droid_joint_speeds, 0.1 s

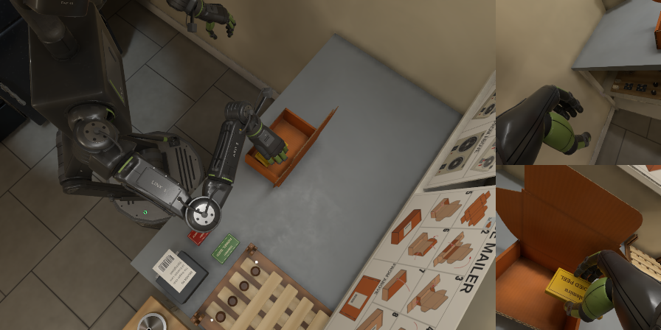R joints 64 46 -69 112 35 -103 111, 515 -240 954, 15 11 -98, 60 -80 0, 47, tips 15 15 124, 21 74 126, 3 80 126, -13 80 121, -27 73 109. L joints 44 62 -52 133 34 -79 62, 442 228 959, 11 0 -99, -99 1 -11, 36, tips 15 -21 124, 21 -73 126, 4 -73 125, -12 -73 122, -28 -75 110. Torso joints 448. Base. Camera 311 -610 1982, 10 30 -95, 97 -23 3

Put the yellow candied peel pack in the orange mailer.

[0.00, -0.62, -0.30, -1.10, -0.23, 0.60, -0.08, 0.66, 0.003, -0.012, 0.005, 0.000, 0.000, 0.000, 0.000, 0.000, 0.000, 0.008, 0.010, 0.005, 0.000, 0.000, 0.000, -0.01, 0.00, -0.01, 0.00, -0.02, 0.01, 0.01, 0.62, 0.000, 0.000, 0.000, 0.000, 0.000, 0.000, 0.000, 0.000, 0.000, 0.000, 0.000, 0.000, 0.000, 0.000, 0.000, 0.006, 0.000, 0.000, 0.00]
